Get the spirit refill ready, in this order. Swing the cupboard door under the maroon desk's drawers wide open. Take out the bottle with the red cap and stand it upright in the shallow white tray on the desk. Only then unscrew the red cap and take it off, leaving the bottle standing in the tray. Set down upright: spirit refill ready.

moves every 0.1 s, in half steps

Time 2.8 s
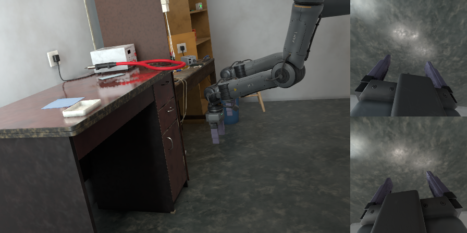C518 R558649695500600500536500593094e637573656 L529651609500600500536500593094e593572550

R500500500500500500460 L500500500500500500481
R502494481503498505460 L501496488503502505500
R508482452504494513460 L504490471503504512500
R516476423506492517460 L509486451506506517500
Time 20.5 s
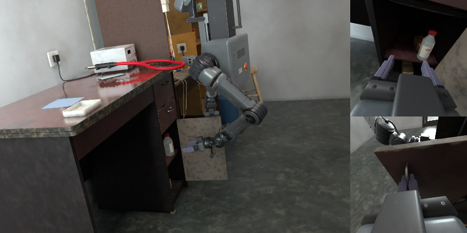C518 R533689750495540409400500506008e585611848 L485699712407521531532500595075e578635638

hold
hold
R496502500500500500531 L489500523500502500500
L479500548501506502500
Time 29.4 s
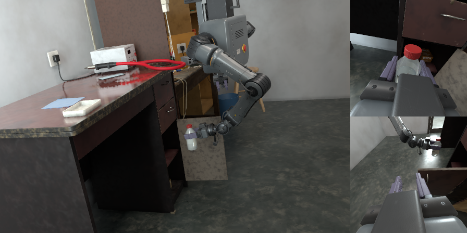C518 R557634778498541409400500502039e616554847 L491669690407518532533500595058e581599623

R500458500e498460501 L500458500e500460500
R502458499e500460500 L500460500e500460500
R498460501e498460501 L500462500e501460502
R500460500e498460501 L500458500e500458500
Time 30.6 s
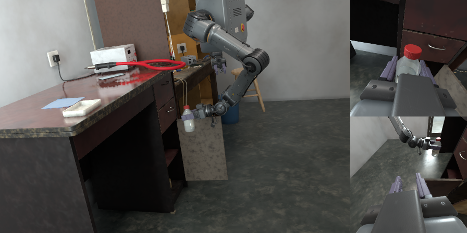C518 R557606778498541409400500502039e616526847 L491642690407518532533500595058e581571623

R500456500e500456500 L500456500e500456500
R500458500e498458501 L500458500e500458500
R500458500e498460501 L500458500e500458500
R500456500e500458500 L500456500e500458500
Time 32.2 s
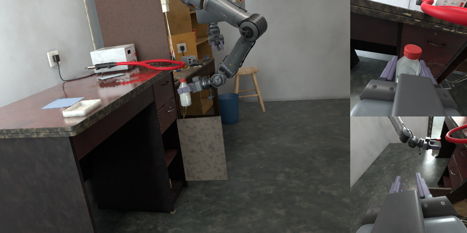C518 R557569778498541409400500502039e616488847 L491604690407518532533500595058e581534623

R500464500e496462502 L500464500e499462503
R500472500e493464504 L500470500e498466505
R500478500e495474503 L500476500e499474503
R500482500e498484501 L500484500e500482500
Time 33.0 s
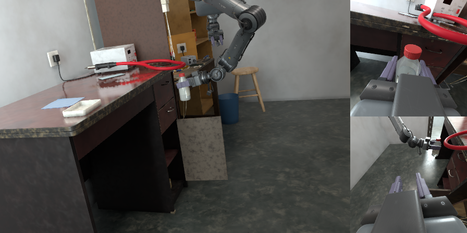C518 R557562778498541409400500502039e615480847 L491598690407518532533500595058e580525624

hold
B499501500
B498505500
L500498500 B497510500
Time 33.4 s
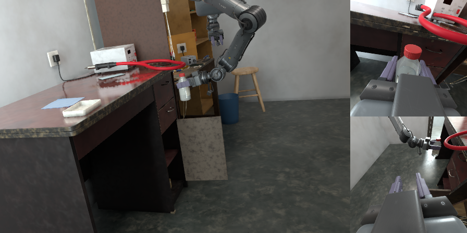C518 R558562777498541409400500502039e615480846 L491598689407518532533500595058e580525623

B495516500
B493521500
B491525500
B489529500
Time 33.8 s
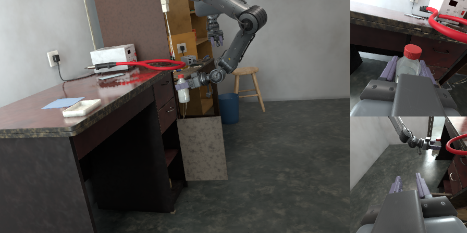C518 R556562766498541409400500502039e614480837 L489598678407518532533500595058e579525614

B488534500
B487538500
L498498496 B485542500
B484546499
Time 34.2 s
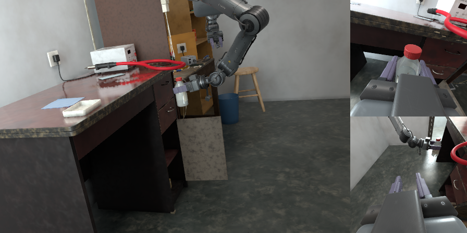C518 R553562748498541409400500502039e611479820 L486598660407518532533500595058e577525597

B482550499
B481553500
R499500498 B480556500
B479559500
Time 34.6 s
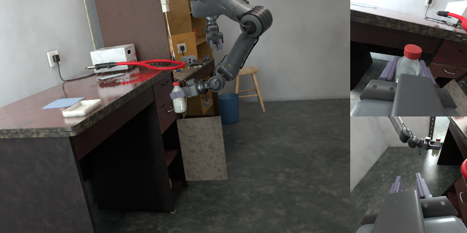C518 R550562722498541409400500502039e608479795 L483598634407518532533500594058e573525572

B479561500
B478563500
B477565500
B477566499
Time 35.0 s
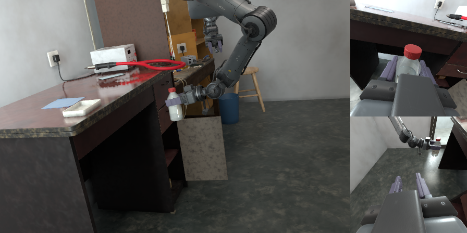C518 R545562692498541409400500502039e604479765 L478598604407518532533500594058e569525542

B476567499
B476568500
B476568500
B476568500
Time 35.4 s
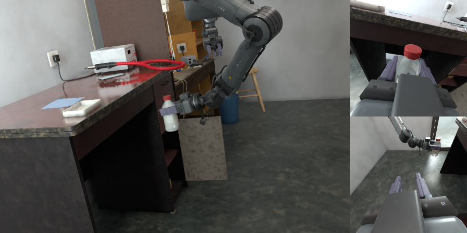C518 R541562660498541409400500502039e599479733 L474598572407518532533500594058e564525510

B476568500
B476567500
B477566499
B477564499
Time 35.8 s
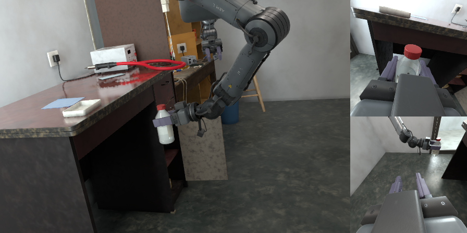C518 R536562628498541409400500502039e595479702 L469598541407518532533500594058e559525479

B478562500
B479560500
B480558500
B481555500
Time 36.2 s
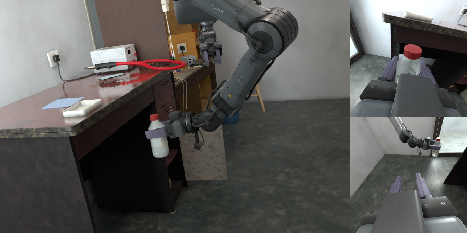C518 R532562601498541409400500502039e591479673 L465598513407518532533500594058e555525450

B482551500
B483548500
B484545500
B485540499
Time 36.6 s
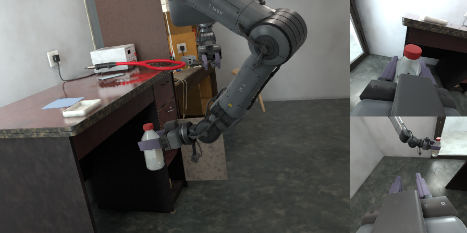C518 R529562579498541409400500502039e587479650 L462598491407518533533500594058e551525427

B487536499
B489532500
B491527500
B492523500
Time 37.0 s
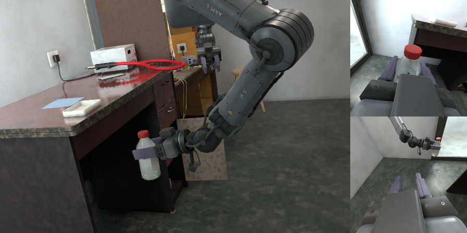C518 R527562564498541409400500502039e585479635 L459598477407518533533500594058e549525412

B494518500
B495513500
B497507500
hold
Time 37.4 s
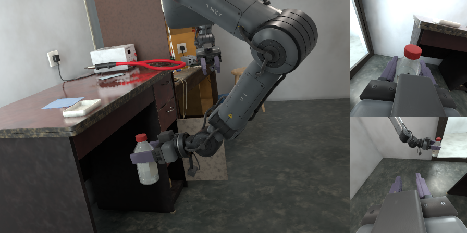C518 R526562559498541409400500502039e584480629 L459598472407518533533500594058e548525406

hold
hold
hold
hold
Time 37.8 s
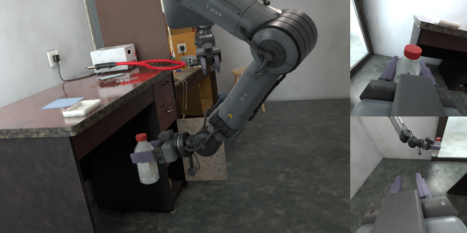C518 R526562560498541409400500502039e584479629 L459598472407518533533500594058e548525406

R471494505504504500508 L491484513500502500500
R439488512511510499500 L481470529
R414484515517512498500 L470458539500504500500
R401482517519514497500 L467450545500506500500
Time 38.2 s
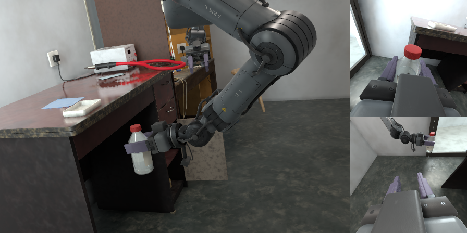C518 R512559562492550413400500509047e582480630 L454590479408518535535500594058e547525405

R395480518520516499500 L465444551500506500500
R394478521520516499500 L464442553501506502500
R394478521521518497500 L464442553501506502500
R394478521520518495500 L463442552500506500500
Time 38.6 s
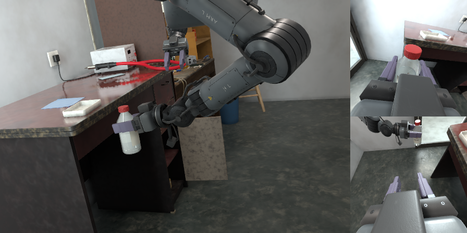C518 R488554567483562424402500522047e573484633 L446578491410517539539500592058e545529406

R395476518520518495500 L463442552500506500500
R396474515520520495500e425510515 L462442554500506500500
R394470512522524494500e415502513 L462442554500506500500
R399466507522526491500 L464442553500506500500
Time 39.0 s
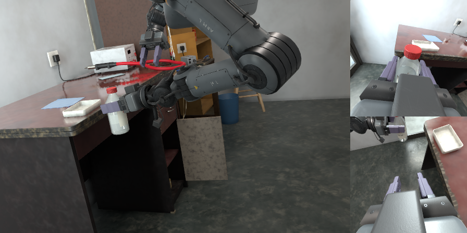C518 R465548570475574438407500538047e556486636 L438565502411518543543501590058e542535411

R405462502521530492500 L465442555502506499500
R417460498518530491500 L464446558502508499500
R426460494517530489500 L465450560501510502500
R434460488517532489500 L464454562501510502500
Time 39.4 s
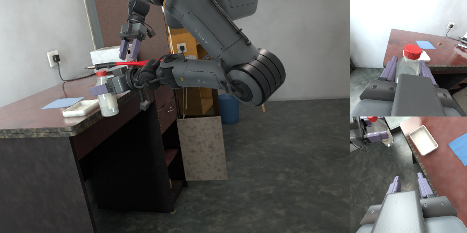C518 R447539569469584456419500558047e535485636 L430553516414517548549500587058e537543421

R443458483514534488500 L464458567500512500500
R453458481513534489500e415454481 L468464571500514500500
R456460479513532489500e421432476 L472470570500516500500
R463460478510530488500e430422472 L474478564500514500500
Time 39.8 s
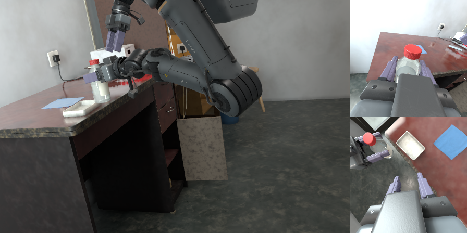C518 R436530565467590473436500577047e516475632 L423546531420517557558500581058e528552434

R471468481506524490500e445432469 L479486553500512500500
R479478488505518493500e460448473 L486490540500510500500
R490488494503510496500e482470486 L494496521500506500500
hold
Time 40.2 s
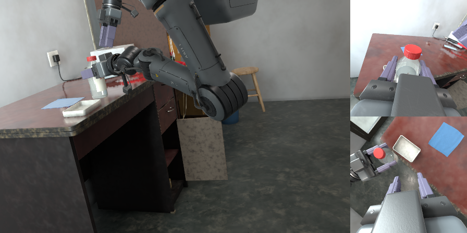C518 R432526562468593479445500584047e508463627 L420544538423517562563500578058e521555440

hold
R500500500500500500500 L500500500
R497500499502502499500 L495498503
R490500494501510497500e486484489 L476500510
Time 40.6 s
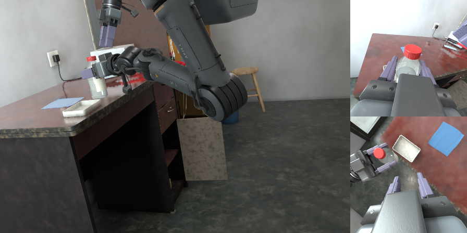C518 R432526562469593480447500585047e507463626 L419544539423517562563500578058e521555440

R481500489502518495500e473466477 L454502520
R473500486504526494500e461458466 L434502530
R467500483505532491500e451456455 L425506533
R466502481504534489500e449454447 L432518529
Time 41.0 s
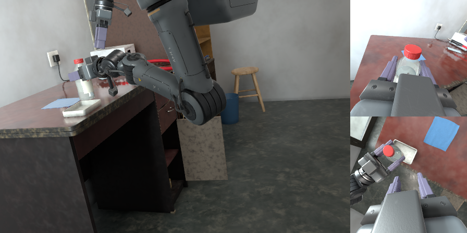C518 R426526559471595489466500594047e499455619 L405546545423517562563500578058e509559448

R468502480504534489500e453458445 L448530521
R468502480502534490500e457460443 L474540511
R468502480502534490500e458468442 L495542503
R468502480502534490500e458478442 L502532499
